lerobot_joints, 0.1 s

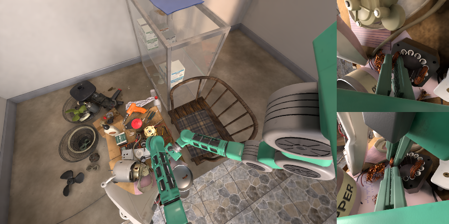R joints 4 -43 32 66 108 -78 80, 265 -36 32, 36 88 -30, 92 -38 0, 0. L joints -47 -1 37 41 38 -130 -62, 280 -10 30, -19 44 -88, 35 -81 -48, 7. Torso joints 186. Base. Camera 224 -55 855, 16 -38 -91, -92 -39 0
{"right_j1.pos": 4.4, "right_j2.pos": -43.5, "right_j3.pos": 31.7, "right_j4.pos": 66.1, "right_j5.pos": 107.5, "right_j6.pos": -77.5, "right_j7.pos": 79.9, "right_grip.pos": 0, "left_j1.pos": -47.2, "left_j2.pos": -1.0, "left_j3.pos": 36.6, "left_j4.pos": 41.0, "left_j5.pos": 37.8, "left_j6.pos": -130.5, "left_j7.pos": -62.2, "left_grip.pos": 7, "t1.pos": 185.9, "forward.pos": 0.0, "left.pos": 0.0, "turn_left.pos": 0.0}

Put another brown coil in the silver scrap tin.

{"right_j1.pos": 4.3, "right_j2.pos": -43.4, "right_j3.pos": 31.5, "right_j4.pos": 65.7, "right_j5.pos": 106.7, "right_j6.pos": -77.0, "right_j7.pos": 79.9, "right_grip.pos": 0, "left_j1.pos": -47.3, "left_j2.pos": -2.0, "left_j3.pos": 38.4, "left_j4.pos": 41.3, "left_j5.pos": 39.1, "left_j6.pos": -132.6, "left_j7.pos": -61.0, "left_grip.pos": 0, "t1.pos": 185.6, "forward.pos": 0.0, "left.pos": 0.0, "turn_left.pos": 0.0}
